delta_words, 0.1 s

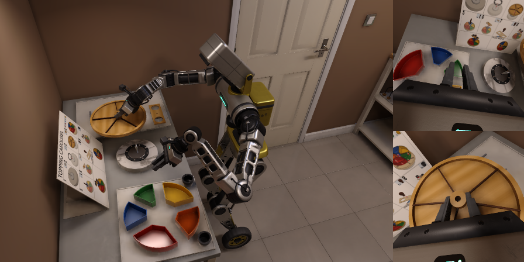R -363 994 1201, -68 72 13, 19 0 98, 33. L -137 951 826, -71 69 -14, -19 0 98, 20. Base. Camera 1188, 2 68 74, 100 -3 0

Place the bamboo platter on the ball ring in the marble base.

R right 34 down 2 near 42 cw 6 close 10 L right 0 tipaway 0 B500500500
